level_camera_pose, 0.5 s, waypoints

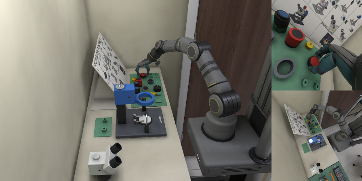R 31 751 1264, 0 100 0, -98 0 20, 31, tips 13 17 104, 20 61 105, 6 61 105. Base. Camera 1597, -1 57 82, 100 2 0
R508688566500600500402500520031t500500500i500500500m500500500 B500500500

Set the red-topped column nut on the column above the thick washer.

R499655532500600500402500478016t501518496i499492498m500491498
